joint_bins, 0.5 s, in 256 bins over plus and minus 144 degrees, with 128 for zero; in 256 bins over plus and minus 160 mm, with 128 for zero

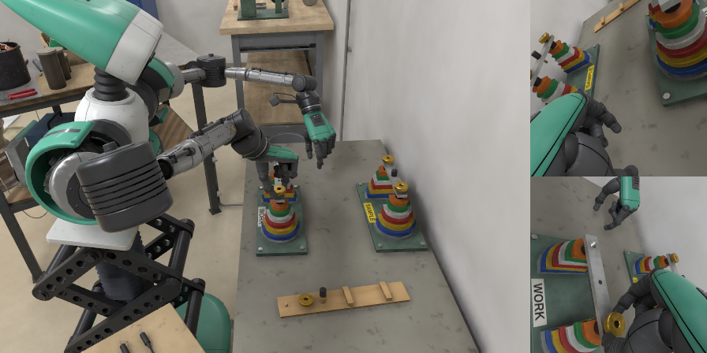R joints 141 49 -121 134 79 -48 40, 420 -59 962, 12 -12 -99, 66 75 -1, 13, tips 16 27 124, 16 66 125, 6 45 62, -10 43 56, -22 41 51. L joints 79 62 -70 98 104 -62 -40, 528 200 874, -1 -1 -100, -36 93 -1, 28, tips 15 -17 124, 15 -77 126, 6 -43 74, -10 -40 66, -22 -39 59. Torso joints 197. Base. Camera 423 -850 1531, -3 83 -56, 100 1 -5

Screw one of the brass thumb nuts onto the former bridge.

127 108 132 120 134 98 180 0 128 128 128 128 128 128 128 128 128 128 128 128 128 128 128 128 128 128 128 128 128 128 73 128 128 128 128 128 128 128 128 128 128 128 128 128 128 128 129 128 128 128
